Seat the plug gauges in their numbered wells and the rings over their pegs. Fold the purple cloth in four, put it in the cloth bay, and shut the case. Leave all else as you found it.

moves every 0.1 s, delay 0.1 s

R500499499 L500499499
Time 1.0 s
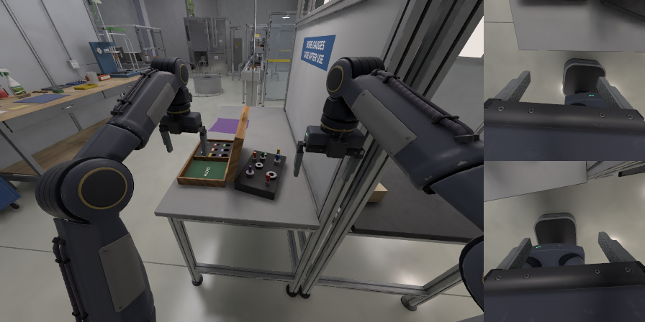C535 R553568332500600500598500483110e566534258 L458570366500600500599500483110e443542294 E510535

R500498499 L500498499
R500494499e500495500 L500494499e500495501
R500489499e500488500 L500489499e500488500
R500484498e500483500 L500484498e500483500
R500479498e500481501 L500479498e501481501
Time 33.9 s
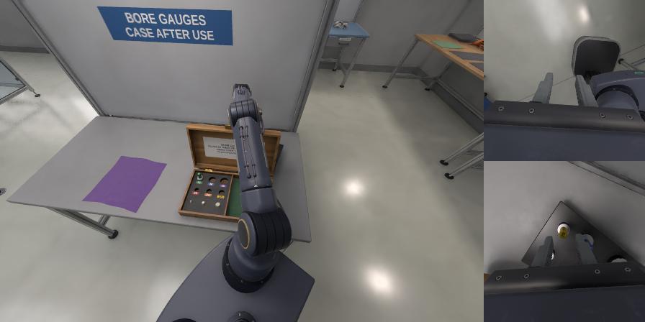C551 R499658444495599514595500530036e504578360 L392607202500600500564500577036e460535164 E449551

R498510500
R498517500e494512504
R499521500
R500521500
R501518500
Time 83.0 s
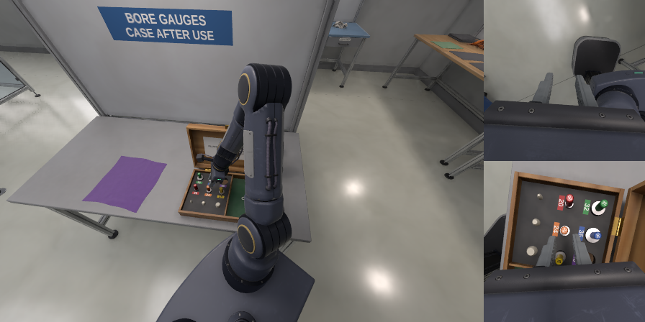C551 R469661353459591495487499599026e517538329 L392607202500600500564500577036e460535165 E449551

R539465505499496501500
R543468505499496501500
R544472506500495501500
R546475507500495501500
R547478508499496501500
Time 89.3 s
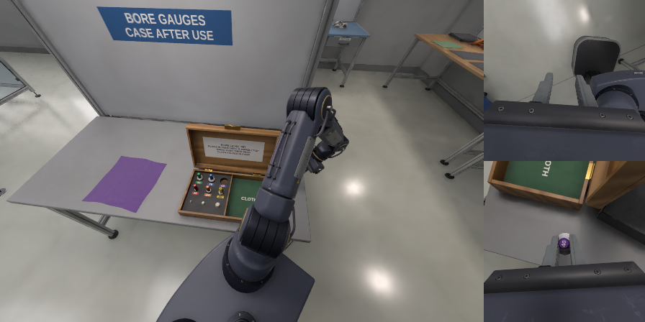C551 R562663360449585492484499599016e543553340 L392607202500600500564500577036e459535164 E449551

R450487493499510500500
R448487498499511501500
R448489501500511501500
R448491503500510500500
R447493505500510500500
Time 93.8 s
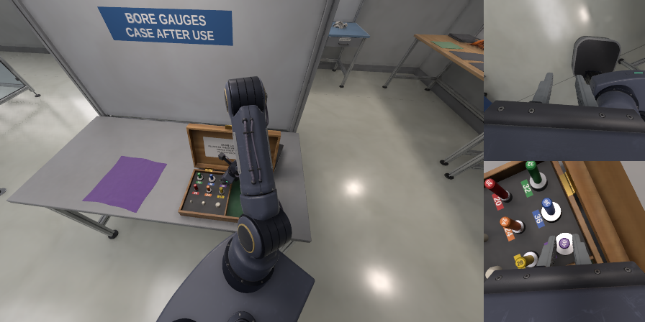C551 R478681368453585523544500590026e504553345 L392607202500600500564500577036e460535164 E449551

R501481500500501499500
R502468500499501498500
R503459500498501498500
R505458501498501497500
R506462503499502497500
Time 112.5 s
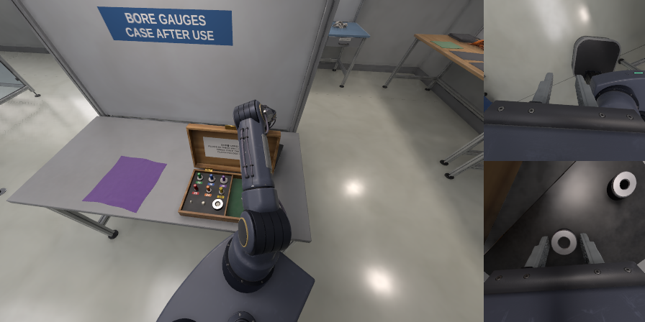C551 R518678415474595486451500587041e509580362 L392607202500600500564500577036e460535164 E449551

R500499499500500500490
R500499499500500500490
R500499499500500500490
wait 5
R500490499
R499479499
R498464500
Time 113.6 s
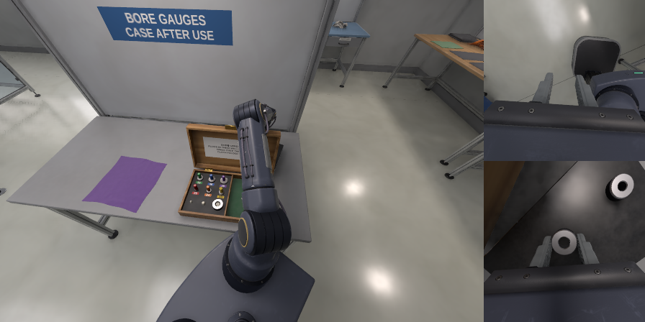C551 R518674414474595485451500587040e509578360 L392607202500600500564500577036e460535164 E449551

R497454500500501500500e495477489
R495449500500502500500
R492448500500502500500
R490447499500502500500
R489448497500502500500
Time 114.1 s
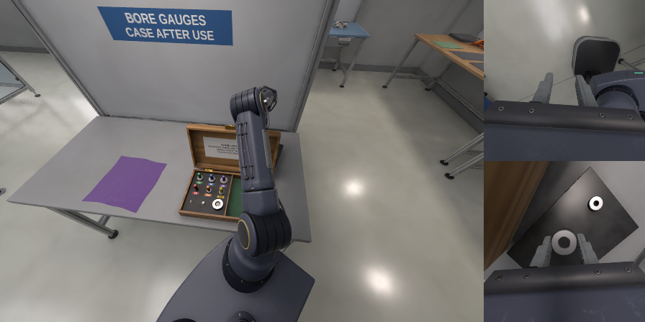C551 R514648415474596486454500589040e507564353 L392607202500600500564500577036e460535164 E449551

R487448495500502500500e495478484
R485450493500502500500
R481452490500502500500
R479452486500502500500
R477458480500502500500
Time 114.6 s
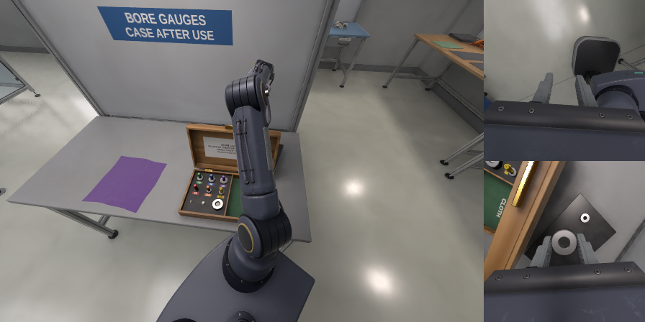C551 R505621411474596488458500591040e505551343 L392607202500600500564500577036e460535164 E449551

R474462475
R470471468500502501500e495473466
R470482464
R469491459499502500500
R471501458499502500500
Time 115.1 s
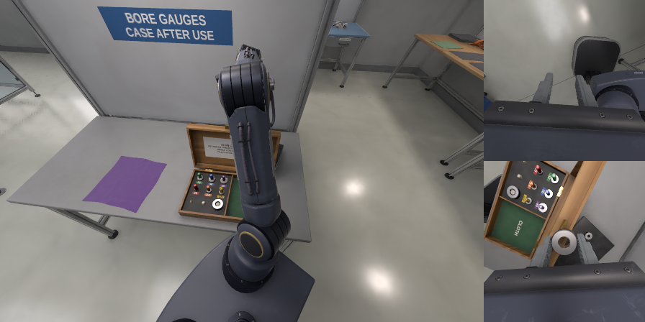C551 R489608394473596489461500592040e505536324 L392607202500600500564500577036e460535164 E449551

R473510458500502500500
R475516459500502500500
R476521459500502500500e512490479
R479525461500502500500e508493484
R480529463500502500500
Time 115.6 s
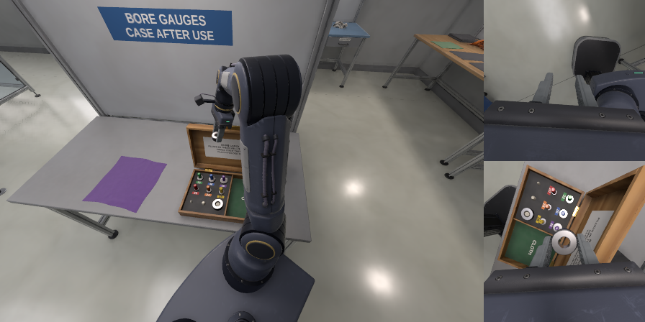C551 R475619372473596490465500594040e512529310 L392607202500600500564500577036e460535164 E449551

R481531463500502500500
R484532466500502500500
R485535466500502501500
R485538467500502501500
R486538470500502500500
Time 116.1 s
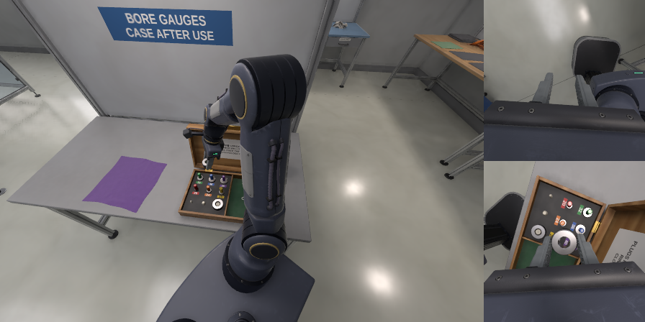C551 R466636354472596491469499595040e511529308 L392607202500600500564500577036e460535165 E449551

R488540471499502500500e471507507
R489542473500502500500
R490543476500502500500
R492544479500502501500
R494545483500502501500
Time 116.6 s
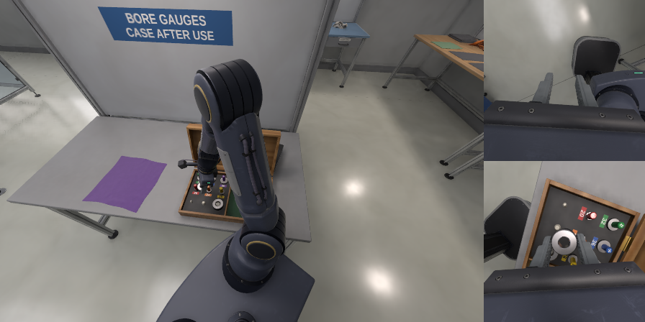C551 R459660340472596492472500596040e497533314 L392607202500600500564500577036e460535165 E449551

R496542488
R498532492
R499520496
R500509499
R500502500
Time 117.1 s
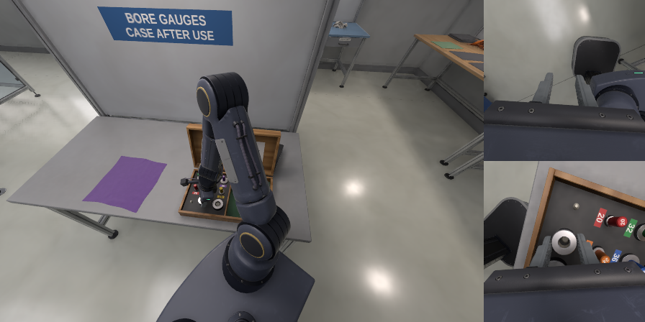C551 R457678335472596493473500596040e492546334 L392607202500600500564500577036e460535164 E449551

hold
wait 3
R502499500
R502500500
R501500500
hold
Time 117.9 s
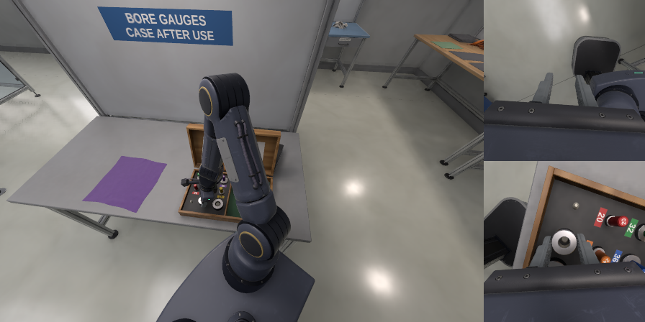C551 R457678335472596492473500596040e493546334 L392607202500600500564500577036e460535164 E449551

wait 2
R500501500
R500503500
R500504500
R501504500500501500500
R501504500
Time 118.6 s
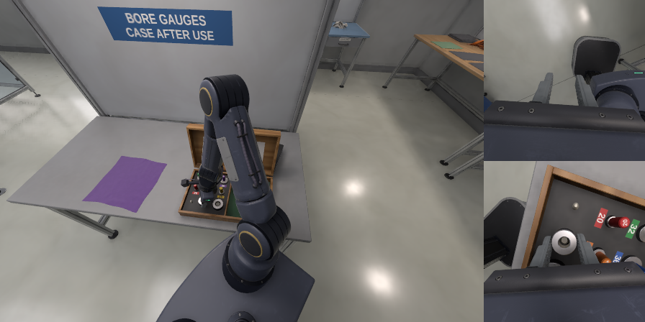C551 R457680335472596493474500596040e493549337 L392607202500600500564500577036e460535164 E449551

R501504500
R501504500
R501504500
R501504500
R501504500
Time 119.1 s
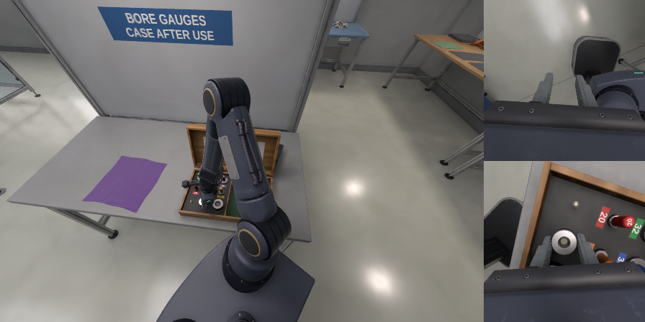C551 R457683335472596492474500597040e494552340 L392607202500600500564500577036e460535164 E449551

hold
R501500500
hold
hold
R501500500500500500512
hold
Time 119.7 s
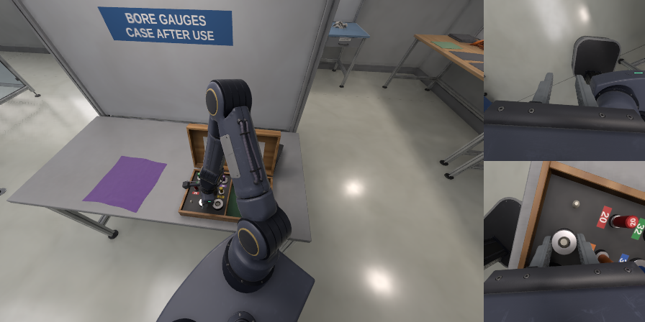C551 R457684335472596492474500597040e495553342 L392607202500600500564500577036e460535165 E449551

hold
hold
hold
hold
R500495499
R501487501e490485480
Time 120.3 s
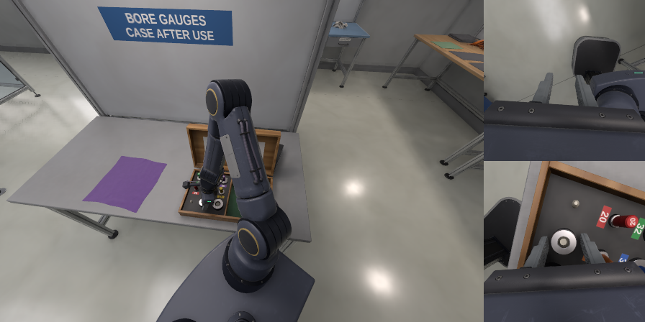C551 R457683335472596492474500597052e494552340 L392607202500600500564500577036e460535164 E449551

R502475505e487475465
R501463509
R502457514500501500500
R503456519
R504454524500502500500
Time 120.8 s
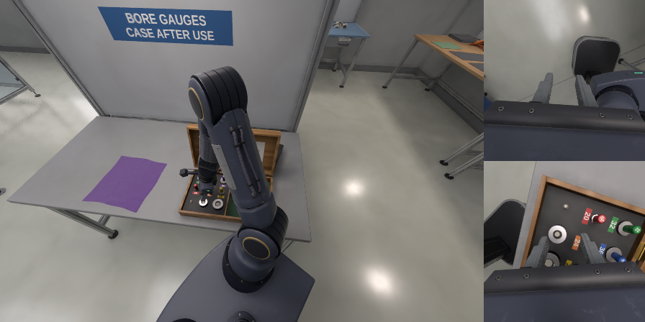C551 R458664342471595493475500597052e493537319 L392607202500600500564500577036e460535165 E449551

R505455526e514484473
R505456528500502499500
R505458529
R507460531500502500500
R508460533
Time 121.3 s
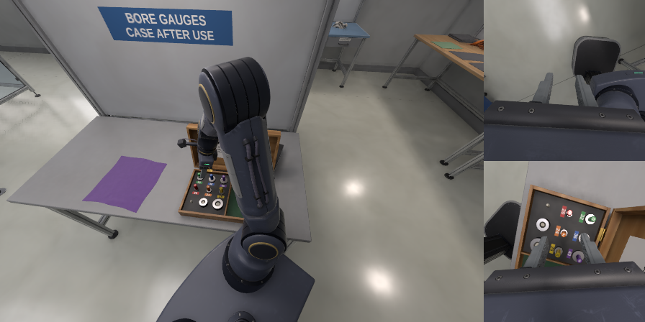C551 R460640357471596493479500598052e501530310 L392607202500600500564500577036e460535165 E449551

R508462534500501500500
R509464535501501500500e500501503
R510466537501502500500
R510468538500502500500
R512471540
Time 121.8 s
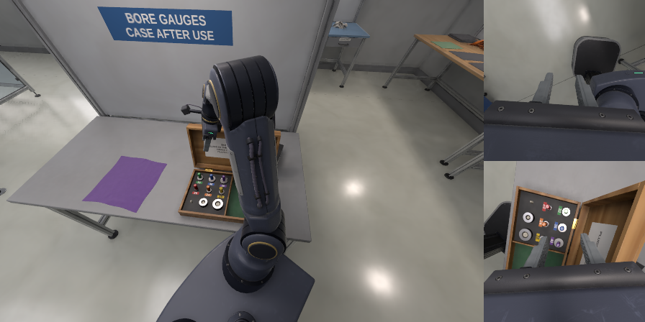C551 R465620377471596495481500598052e502531312 L392607202500600500564500577036e460535165 E449551

R514475541500501500500
R516480543500502500500
R518486545
R521495545501502500500e489522534
R522506542e492525535
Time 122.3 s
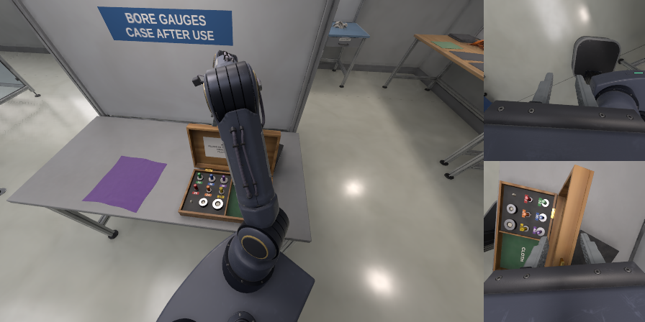C551 R474611401471596495484500599052e497540327 L392607202500600500564500577036e460535164 E449551

R522517539e497528536
R522527534500502501500e500528533
R521535529e502528530
R518540522501502500500e502525524
R517544517501502500500e502525521
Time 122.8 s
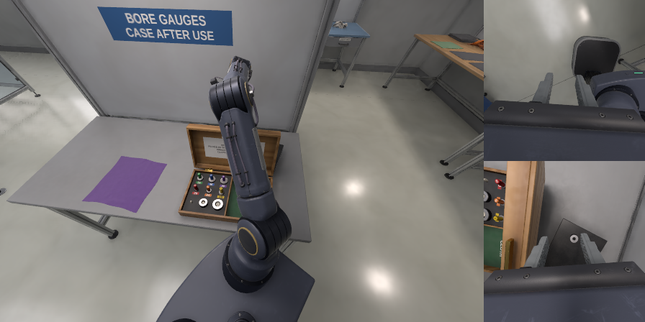C551 R485625418471596495486501599052e496553342 L392607202500600500564500577036e460535164 E449551

R513545513501502500500
R511547509501502500500
R509548506
R508548505500502500500
R506545503e498524513
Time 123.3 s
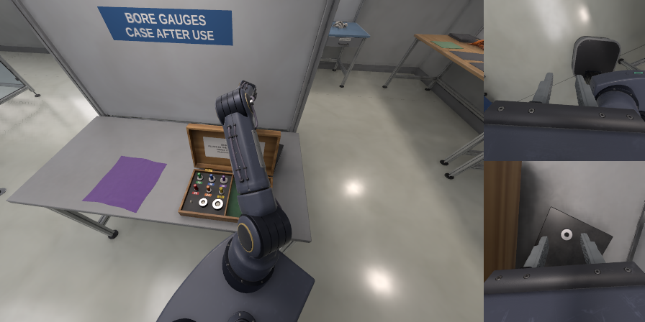C551 R491654425471596496490501599052e498569355 L392607202500600500564500577036e460535164 E449551

R503538501501501500500e496520509
R502527500
R501515499
hold
hold
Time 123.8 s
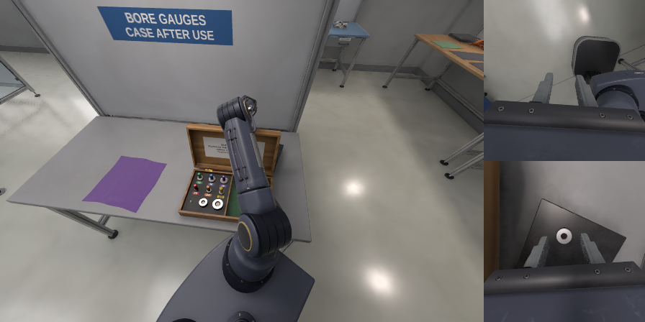C551 R492667425471596497491500600052e497576358 L392607202500600500564500577036e460535164 E449551

hold
hold
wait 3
R500498498500497500500
R500497498500493500500
R500497498500489500500
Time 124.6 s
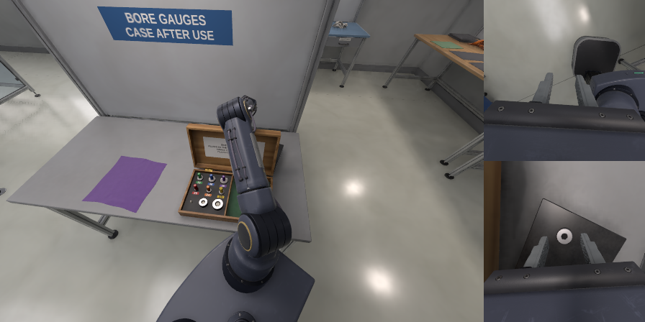C551 R492667425471596496486500599052e497576358 L392607202500600500564500577036e460535164 E449551

R500497498500485500500
R499496498500483500500
R499496499500483500500
R500496499500483500500
R500497499500484500500
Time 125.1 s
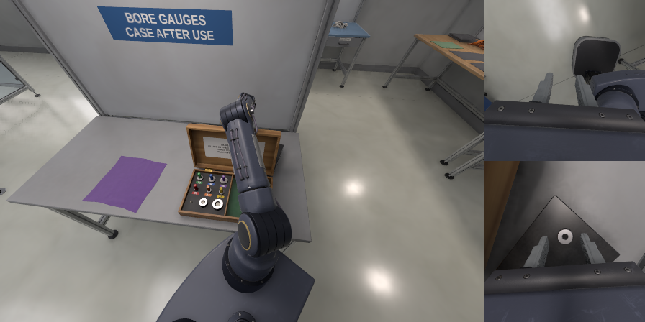C551 R492665425474596487456500590052e499580360 L392607202500600500564500577036e460535164 E449551

R500499499500488500500
R500500499500492501500
R500499499500496501500
R500499499500499500500
hold
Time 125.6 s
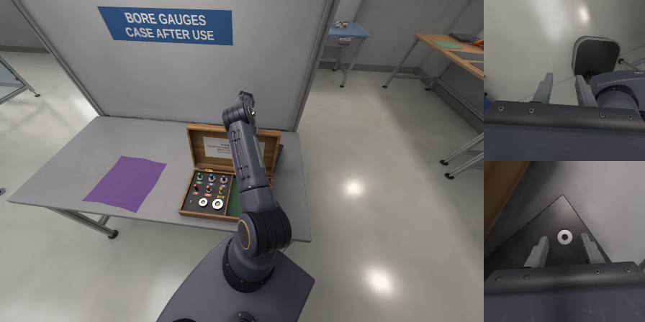C551 R492665425475595483444500583052e500582361 L392607202500600500564500577036e460535164 E449551

hold
R500507499
R500515499
R501521499
R501523499
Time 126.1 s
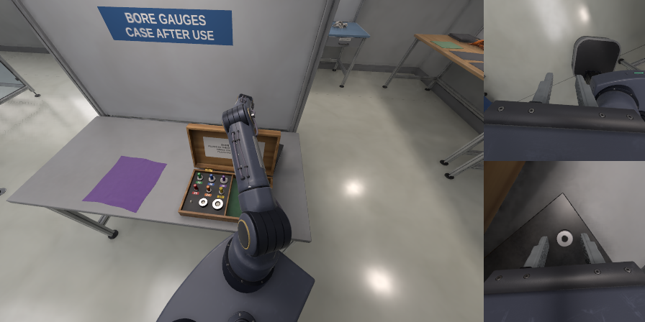C551 R492671425475595483444500583052e500586362 L392607202500600500564500577036e460535164 E449551

R501520499e496514503
R500515499
R499507499
hold
R501499499
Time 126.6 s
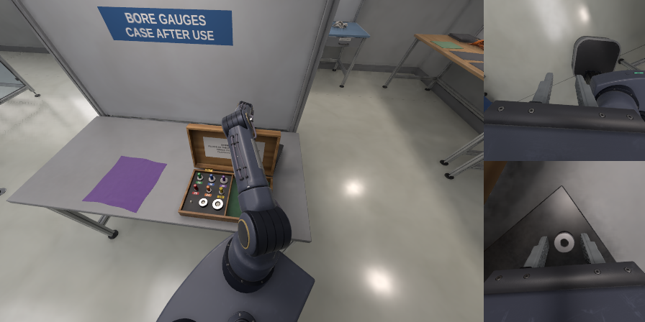C551 R492678425475595483444500583052e499591363 L392607202500600500564500577036e460535164 E449551

R501499499501500500460
R500499499501500500460
R500499499500500500460
hold
R500499499500500500460
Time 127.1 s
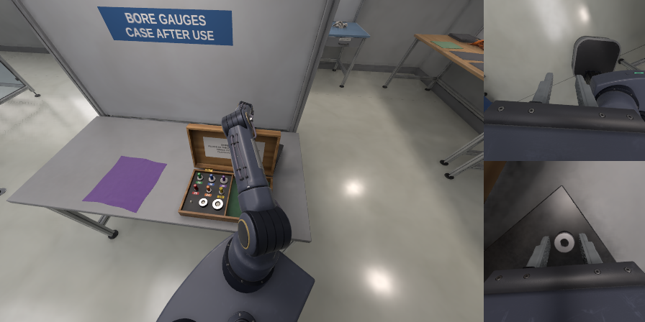C551 R492678425475596484444500583033e499590363 L392607202500600500564500577036e460535164 E449551

R500499499500500500467
hold
hold
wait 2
R500489499
R500478499
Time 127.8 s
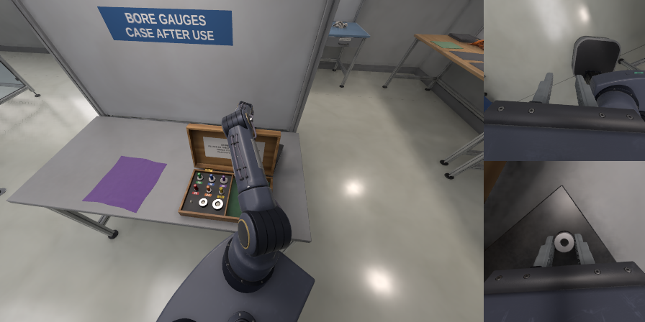C551 R492678424475596483444500583032e499590363 L392607202500600500564500577036e460535164 E449551

R498464498
R497455496500501500500
R496448496500502500500
R494447494500502500500
R492448492500502500500e495473486
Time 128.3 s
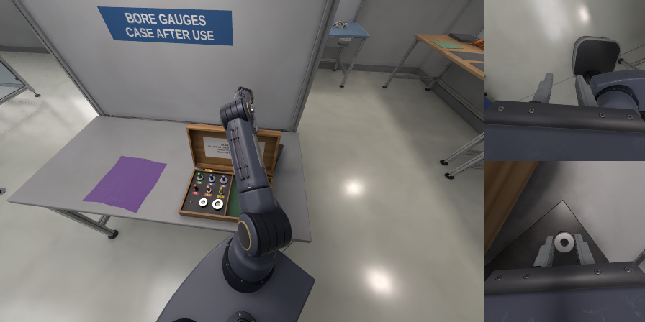C551 R490653423475596485446500584032e499574357 L392607202500600500564500577036e460535164 E449551

R491447490500502500500
R489449487499502500500
R488451485499502500500
R486452481500502500500
R484455476500502500500
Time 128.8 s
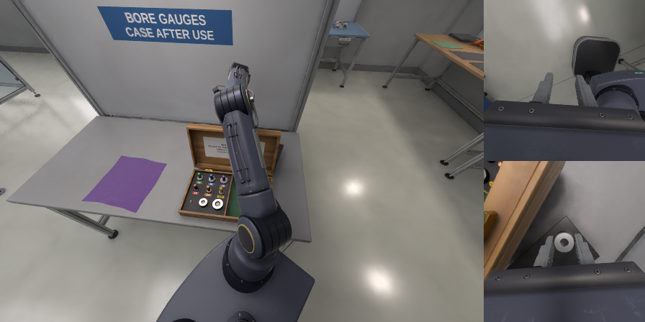C551 R483626416474596486450500587032e497558347 L392607202500600500564500577036e460535164 E449551

R480460471500502500500e493469471
R478467466500502500500
R476479460500502500500
R475490456499502500500
R476502455499502500500
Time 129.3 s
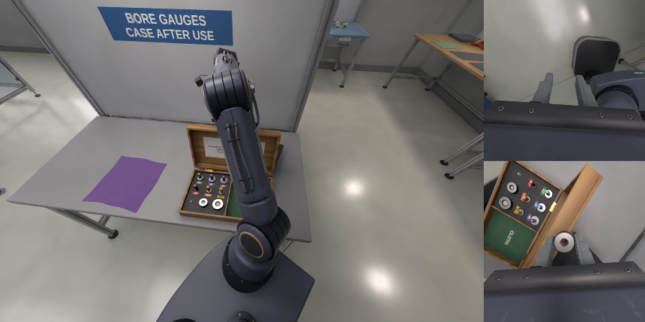C551 R470612397474596487454500589032e496541329 L392607202500600500564500577036e460535164 E449551

R476512455500502500500e502481468
R479519458500502500500e501486473
R481523460e502489479
R483528461500502500500e501492483
R483532462500502500500
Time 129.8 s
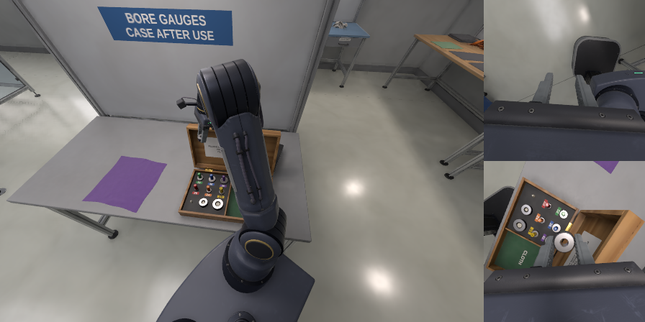C551 R458624374474596488457500590032e497533315 L392607202500600500564500577036e460535164 E449551

R484533464500502500500
R486534466500502500500
R486538467500502500500
R487538469500502500500e482505499
R488539470500502500500e480507501
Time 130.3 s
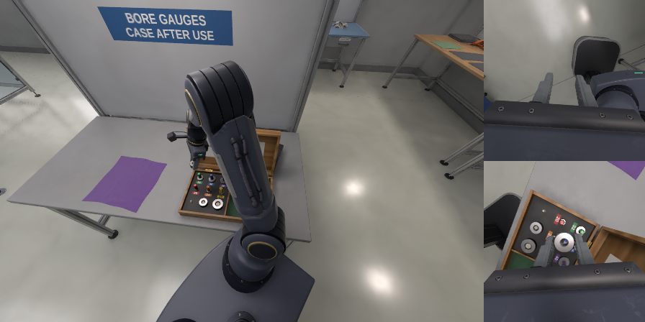C551 R450644356473596489461500592032e491534312 L392607202500600500564500577036e460535164 E449551

R489541470500502501500e479510505
R490542473500502501500
R491543474500502500500
R492541477500502500500
R493538480
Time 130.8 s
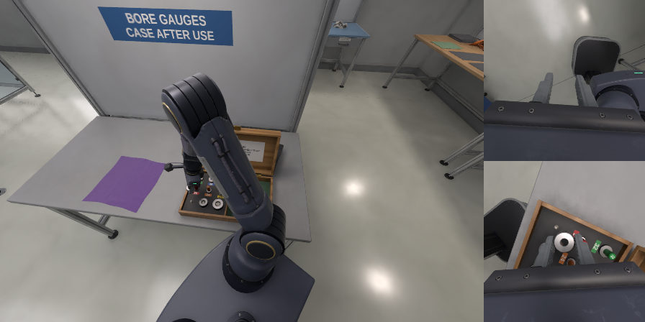C551 R444668341473596490464500593032e479542318 L392607202500600500564500577036e460535165 E449551

R496531486500501501500
R499520493
R500509497
hold
hold
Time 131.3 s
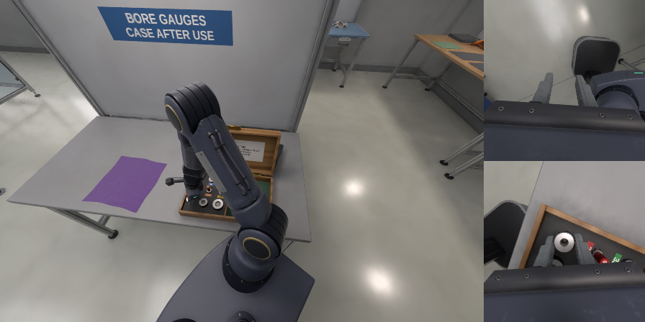C551 R442678337472596490465499594032e477548326 L392607202500600500564500577036e460535164 E449551

hold
R501499500
hold
R502500501
hold
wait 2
